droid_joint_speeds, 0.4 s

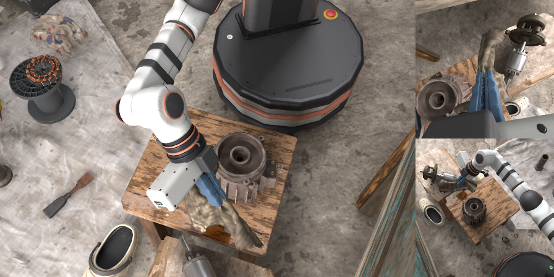R joints 56 42 27 -124 77 93, 588 -405 590, 51 30 -80, 68 -71 17, 3. Torso joints 421. Camera 857 -475 1314, -47 10 -88, 26 97 -3

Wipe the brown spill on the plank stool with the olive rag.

[-0.02, 0.01, 0.03, 0.02, 0.01, 0.01, 1.00, 0.000]
